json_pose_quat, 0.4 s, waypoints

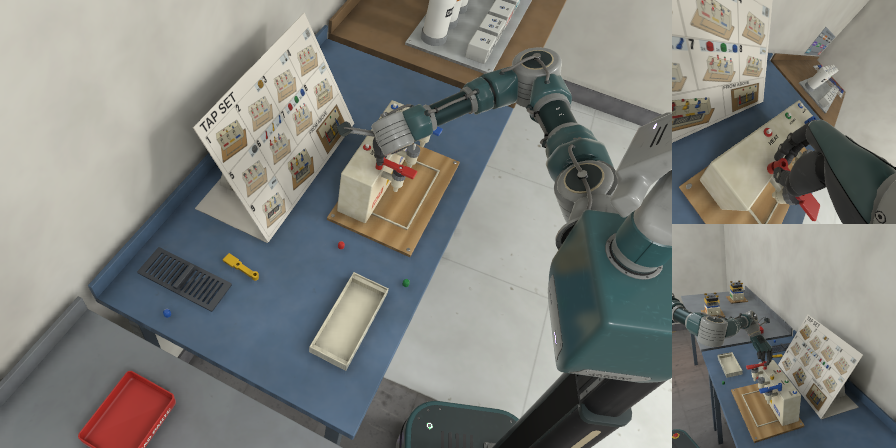R 403 -479 1004, -1 -4 -100, -3 -100 4, 8, tips 14 36 124, 23 57 125, 5 60 125, -10 43 56, -22 41 51. Base. Camera 469 510 2042, 1 -60 -80, -99 -11 7
{"arm": {"position": [0.403, -0.479, 1.004], "rotation": [0.018, 1.000, -0.016, -0.006], "gripper": 0.008, "thumb": [0.014, 0.036, 0.124], "index": [0.023, 0.057, 0.125], "middle": [0.005, 0.060, 0.125], "ring": [-0.010, 0.043, 0.056], "little": [-0.022, 0.041, 0.051]}, "base": [0.000, 0.000, 0.000]}

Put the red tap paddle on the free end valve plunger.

{"arm": {"position": [0.403, -0.479, 0.998], "rotation": [0.014, 1.000, -0.016, -0.006], "gripper": 0.000, "thumb": [0.014, 0.040, 0.123], "index": [0.023, 0.055, 0.124], "middle": [0.005, 0.058, 0.124], "ring": [-0.011, 0.043, 0.056], "little": [-0.022, 0.041, 0.050]}, "base": [0.000, 0.000, -0.001]}
